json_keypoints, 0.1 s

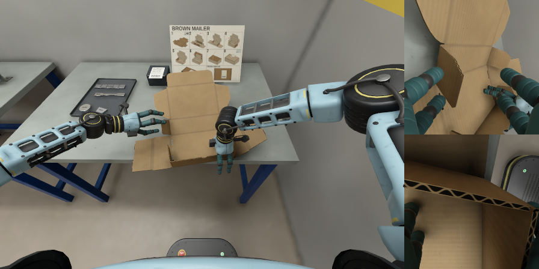R 456 -77 863, 3 1 -100, -99 -14 -3, 112, tips 19 -66 131, 19 66 131, -19 66 131, -19 -66 131. L 557 179 957, 45 -78 -43, -15 -54 83, 62, tips 19 39 131, 19 -39 131, -19 -39 131, -19 39 131. Base. Head 0 52. Camera 126 1 1432, 61 0 -79, 0 -100 0
{"right": {"points": [452.6, -78.1, 982.6, 521.1, -67.9, 864.5, 390.8, -86.6, 860.7], "thumb": [18.7, -66.3, 131.5], "index": [18.6, 65.6, 130.8], "middle": [-18.6, 66.0, 130.9], "ring": [-18.6, -66.2, 131.1]}, "left": {"points": [503.4, 272.7, 1009.4, 551.0, 156.7, 991.0, 563.0, 201.0, 923.6], "thumb": [18.5, 39.0, 130.7], "index": [18.6, -38.8, 131.5], "middle": [-18.6, -39.3, 131.0], "ring": [-18.6, 39.2, 131.1]}, "base": [0.0, 0.0, 0.000], "head": [-0.001, 0.909]}

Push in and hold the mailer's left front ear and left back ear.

{"right": {"points": [454.7, -77.6, 976.9, 518.9, -67.2, 856.5, 389.0, -87.1, 857.3], "thumb": [16.8, -62.3, 132.5], "index": [18.6, 65.9, 131.3], "middle": [-18.6, 65.4, 131.3], "ring": [-18.6, -57.3, 134.1]}, "left": {"points": [537.5, 289.7, 1028.8, 583.1, 172.1, 1015.5, 574.0, 205.6, 941.2], "middle": [-18.6, -39.5, 131.0], "ring": [-18.6, 39.8, 131.0]}, "base": [0.0, 0.1, 0.000]}
